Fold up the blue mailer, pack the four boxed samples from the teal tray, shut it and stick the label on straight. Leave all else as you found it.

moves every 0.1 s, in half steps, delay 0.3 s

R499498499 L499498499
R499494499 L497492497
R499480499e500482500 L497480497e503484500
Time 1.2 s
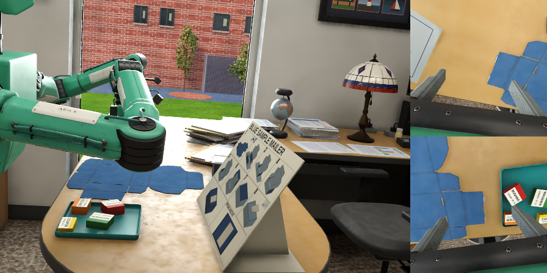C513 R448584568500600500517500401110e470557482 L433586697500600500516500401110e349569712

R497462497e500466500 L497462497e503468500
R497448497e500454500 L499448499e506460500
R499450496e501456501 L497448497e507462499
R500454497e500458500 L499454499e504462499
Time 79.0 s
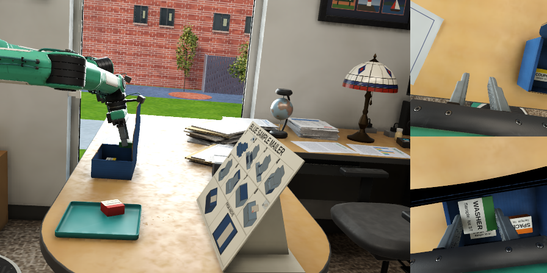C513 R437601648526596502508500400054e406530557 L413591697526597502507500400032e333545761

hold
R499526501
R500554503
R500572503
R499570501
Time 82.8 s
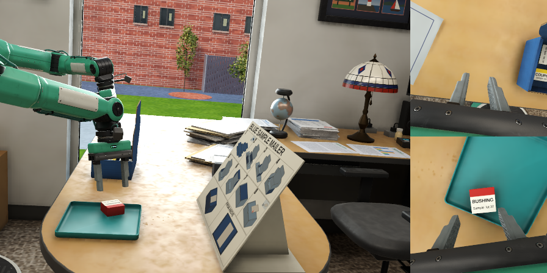C513 R447608542516597480420500440066e380530484 L413591697526597502507500400032e333545761

hold
hold
hold
R499498501
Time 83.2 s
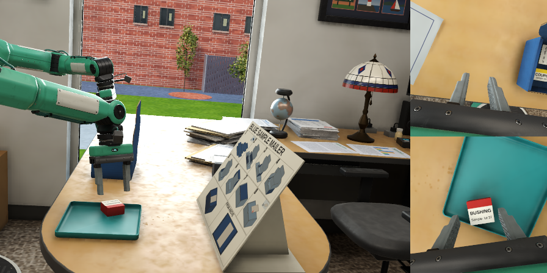C513 R448608540515597479418500443066e379530484 L413591697526597502507500400032e333545761

R497498503
hold
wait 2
R494522500
R490544498
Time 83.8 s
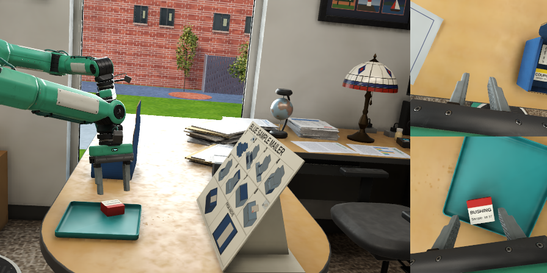C513 R447608540515596479418500442066e380530484 L413591697526597502507500400032e333545761

R492550497500502500500
R496538499
R497520500
hold
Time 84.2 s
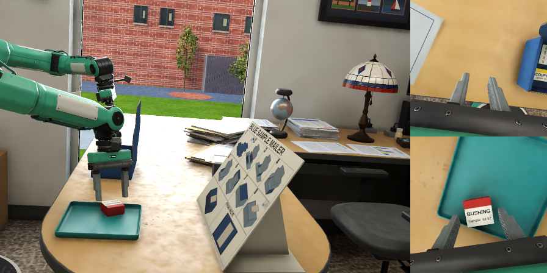C513 R446615540515596478418500443066e380533484 L413591697526597502507500400032e333545761

R499498501
hold
R497498500500500500474
R499500499
hold
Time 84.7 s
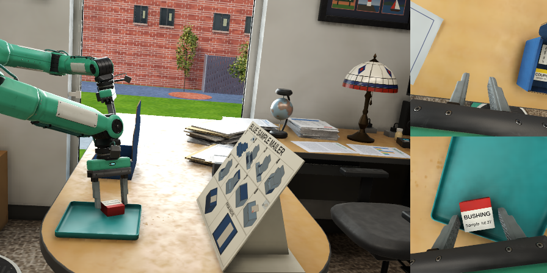C513 R446618540515596478418500443066e380534485 L413591697526597502507500400032e333545761

R500502500
R500496500
R500470500
R499438504500498500500
R490416530500490500500e503466500
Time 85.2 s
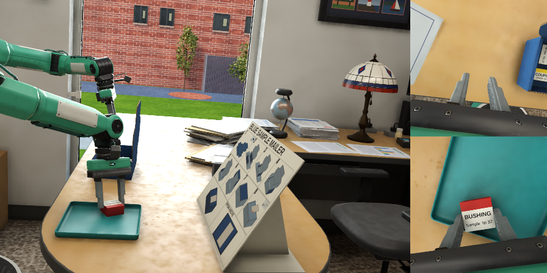C513 R446618540515596478418500443050e380534485 L413591697526597502507500400032e333545761

R479416559500480500500e513464513 Le503502497
R473438593500468500500e528476532
R468468614500460500500e539490546
R467484624500456500500e544492554
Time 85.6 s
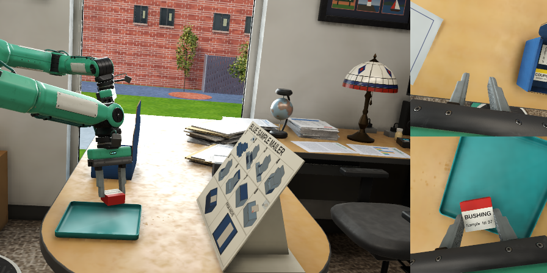C513 R445606543516597480421500439050e380528485 L413591696526597502507500400032e333545761

R465484625500456500500e546490562
R467486627500456500500 Le504498499
R471490625500456500500
R480490628501456499500
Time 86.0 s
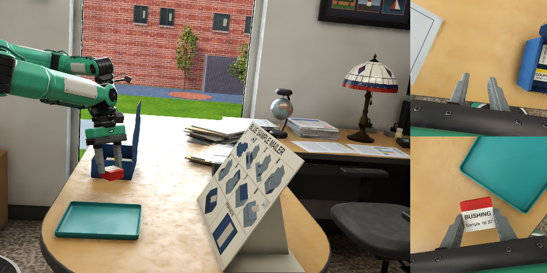C513 R438599570522597485444500417050e389526495 L413591697526597502507500400032e333545761

R487496627500456500500
R496498629500458500500
R505500623503458500500
R512502608503462500500
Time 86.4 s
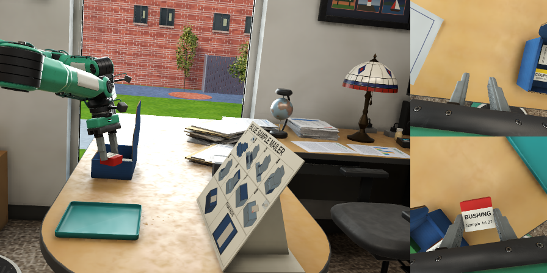C513 R434598594525596492469500405050e398525513 L413591697526597502507500400032e333544761

R520502587501468499500
R519502565501476499500
R515500547501484499500
R508498523501492499500
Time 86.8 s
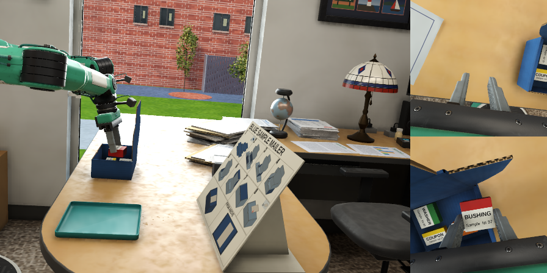C513 R435599618526597499498500400050e404527531 L413591697526597502507500400032e333544761

R503498506
hold
R499498496500500500500
R499502499
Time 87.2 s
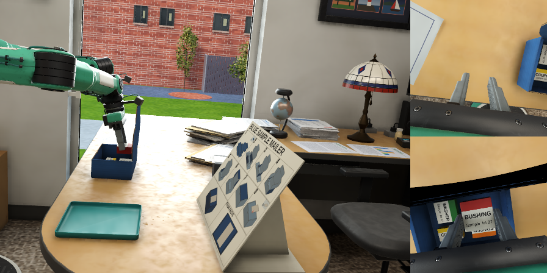C513 R438599627526597502508500400050e405528536 L413591697526597502507500400032e333544761

R500524500
R499550501
R499568499
R499572499
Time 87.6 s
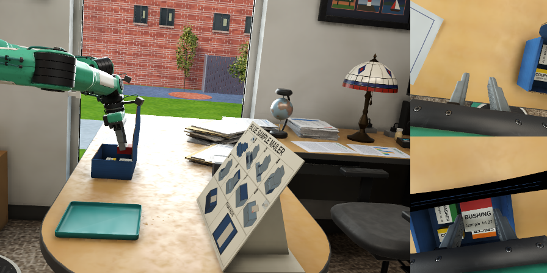C513 R438600627526597502508500400050e405529537 L413591697526597502507500400032e333544761

R499560499
R497544500
R497522497
hold
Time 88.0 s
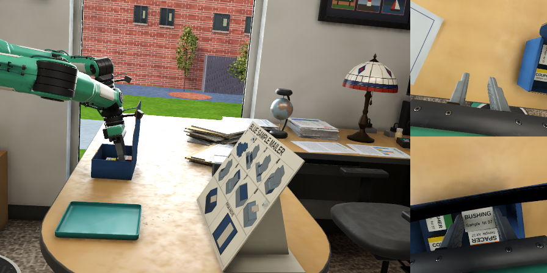C513 R439615627526597502508500400050e405537539 L413591697526597502507500400032e333544761

hold
R499498499500500500514 L509484475501528501508
R499498499500500500509 L521468449501556501500
R500496497 L527456433501574501500
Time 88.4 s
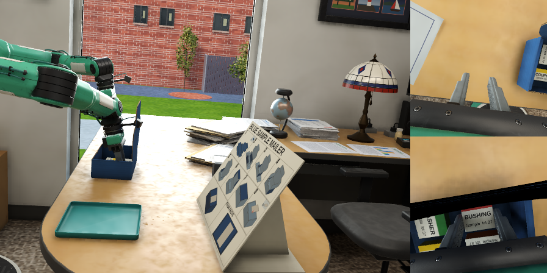C513 R439619627526596502508500400050e405539539 L413591697526597502507500400032e333544761

R500490497 L528454431501578501500
R499466499 L531456434501580501500
R497440497500502500500e501464496 L535460441503582503500
R495410489500508500500 L546468455503582503500
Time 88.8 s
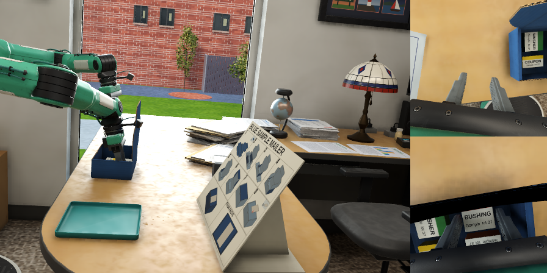C513 R439619627526597502508500400059e405538539 L418585687524597492467501406040e341542756

R491394473501518501500 L560472467501580501500
R481402443504542504500 L565480478501578501500
R469420413506564509500 L567482483501576501500e556486440
R461432396507578510500 L557486490501564499500e550482446
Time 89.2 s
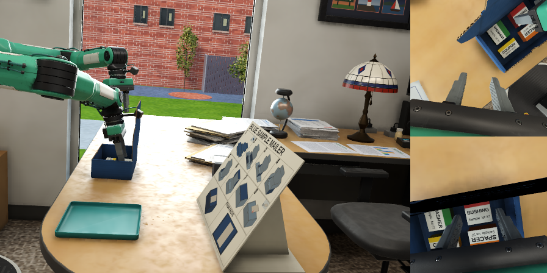C513 R438605626526597501504500400059e405529535 L427578676514597482420500440040e353539747

R459436395508582509500e470472415 L543490492501548499500
R465438400507584510500e469472422 L521494496501526499500
R480440416507584510500
R520456461508584511500
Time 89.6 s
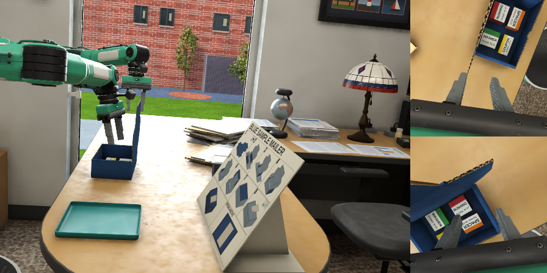C513 R432588608520598495459504409059e400522518 L440575673503598479401499486040e363536737

R561468508507582510500 L499500501500500500500
R580480534506572509500 L500500503
R576484538504560507500
R559488532504548504500
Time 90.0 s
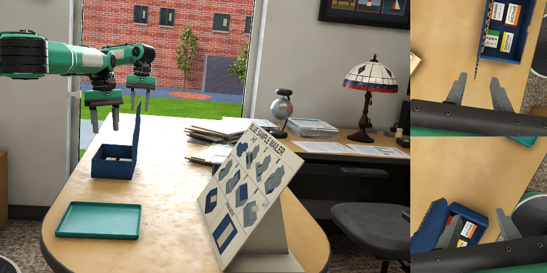C513 R432577596509599493415504448059e398519514 L441574673501598479400500493040e364536735

R542490523503534503500
R522494512503518500500
hold
hold
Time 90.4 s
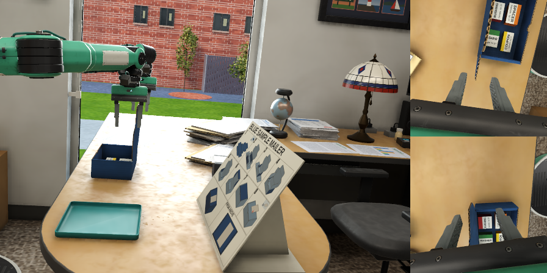C513 R448574603501600494401500489059e402519525 L442575673501598479400499493040e364536735

R499498499500500500500
hold
hold
R497524508500500503476 L502522490501500501495
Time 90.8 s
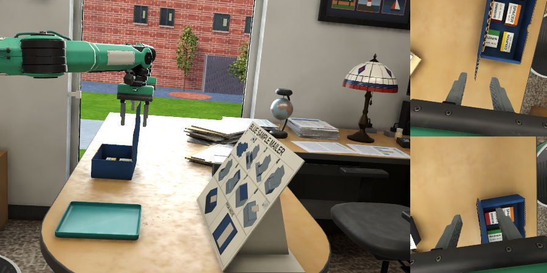C513 R449574604501600495400500492059e402519526 L442575673501598479400499493040e364536735

R494546517 L505546482500500503500
R496554513500502503500 L504556485
R497542506e503514509 L500544494
R497522500e501510504 L496524499
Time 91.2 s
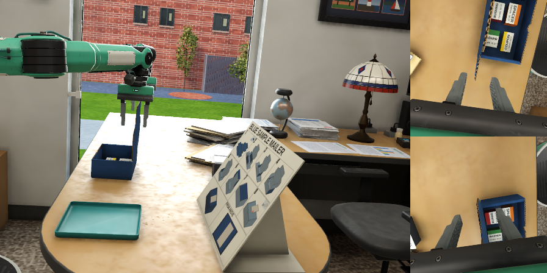C513 R449577605499600495400499492047e403521528 L442578672500598479400499493035e365538734

R496504499e501504504
hold
hold
R497498500500498500465 L497496500500500500465
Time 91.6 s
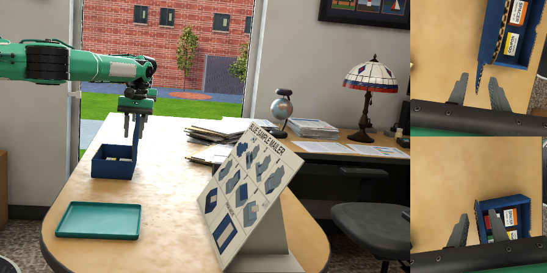C513 R449585606498600495400498493035e403524528 L443586671499598479400498493035e365541733

R497496500 L497494500
R497494500500500500500
R497494500500504500500 L497496500500498500500
R493498501500520500500 L493498498501482501500
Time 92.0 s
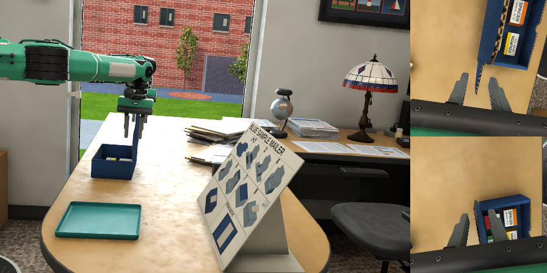C513 R448585606498600495400498492012e403523528 L443585671499598479400498493026e365541733

R486500500500540500500 L486500497503460500500
R477500502500562497500 L479502493501438499500
R472500505499578496500 L473502490501422496500
R472500511500588497500 L472502485500410497500
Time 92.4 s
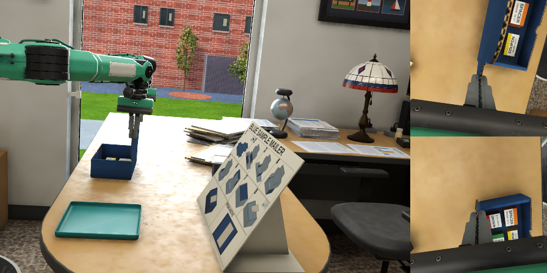C513 R448585606498600495400498502002e403523528 L442585671501598479401498485002e364541735

R470500515501594496500 L473502481499406496500
R467502518506596489500 L472506477496404490500e493506507
R464506521507596482500 L469508474495404483500e494506506
R469506522509594483500e497492494 L472508471493408482500
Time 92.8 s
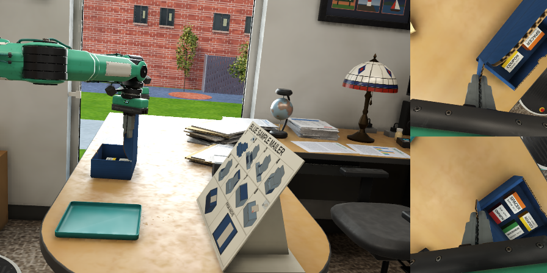C513 R442585608498600496422501563002e402523526 L436585668517597486432501427002e359543740

R474506522512586486500 L479508473490416484500
R478508518513568482500 L482510476488432481500
R476512512512550475500 L479514481491450473500
R470518507510530465500 L473522490495472463500
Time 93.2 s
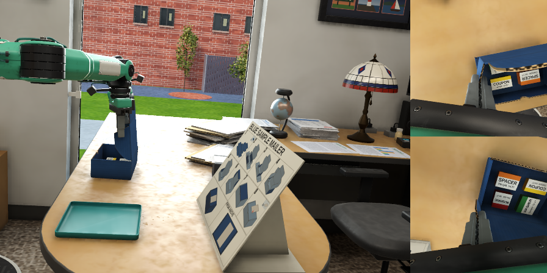C513 R437586612509600500471503596002e402522524 L432586664534594498484503401002e359545740

R466524502508512456500 L468528495499488456500
R466528499505502453500 L468532498502498453500
R469530497504498455500 L469534499504502455500e466540519
R472532497504496455500 L475536500506504455500
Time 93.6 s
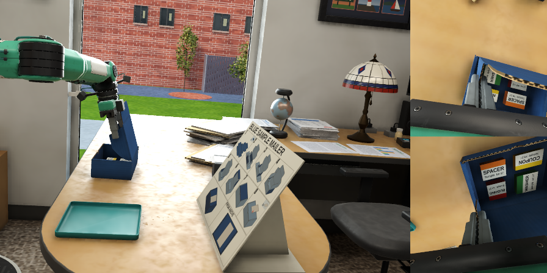C513 R432589614532595502502497600002e401522522 L428590661555583506515496401002e355552742

R475530497502496459500 L477536500508504459500
R484520498502496473500 L486524500506502475500
L494510500503500492500
hold
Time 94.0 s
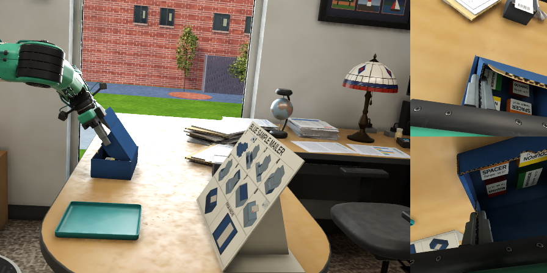C513 R427596614563578504499495600002e402527524 L422596660580559506512494401002e348561745

R497498500
R497498500501498501540
R497496500501498501540
R497494500501498501540
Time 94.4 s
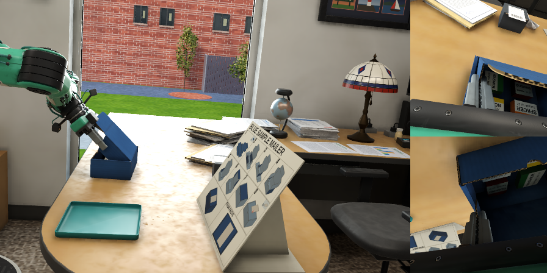C513 R426597613569573504498496600002e402528524 L421598660585553506511494401002e347563746

R499496499501500501540
R496494499500500500540
R479478498500502500540e501482501
R458458496500500500527
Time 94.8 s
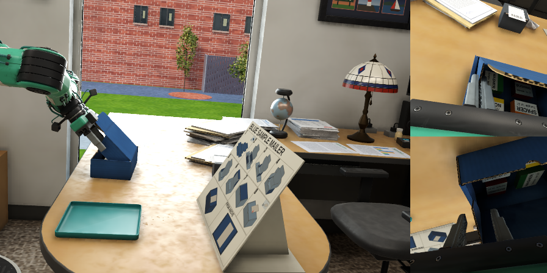C513 R425597614568573505497495600052e402528524 L421598660585553506511494401002e347563746

R434436495496492501500
R421426493490482504500
R427424496479460504500e487432487
R443432502472440502500e479424478
